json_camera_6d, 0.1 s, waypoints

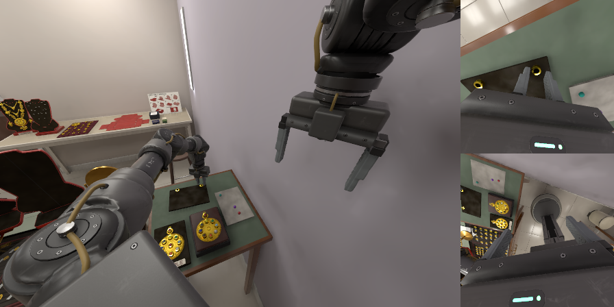R 147 25 278, 0 83 56, 78 35 -52, 110. L -177 178 939, 0 83 56, 97 12 -19, 29. Base. Camera 716, 0 -83 -56
{"right": {"position": [0.147, 0.025, 0.278], "rotation": [0.624, -0.440, 0.646, 0.782, 0.351, -0.516], "gripper": 0.110}, "left": {"position": [-0.177, 0.178, 0.939], "rotation": [0.224, -0.546, 0.807, 0.975, 0.124, -0.187], "gripper": 0.029}, "base": [0.000, 0.000, 0.000]}

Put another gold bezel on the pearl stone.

{"right": {"position": [0.147, 0.026, 0.278], "rotation": [0.624, -0.439, 0.646, 0.782, 0.351, -0.516], "gripper": 0.110}, "left": {"position": [-0.179, 0.189, 0.946], "rotation": [0.223, -0.548, 0.807, 0.975, 0.123, -0.185], "gripper": 0.029}, "base": [0.000, 0.000, 0.001]}
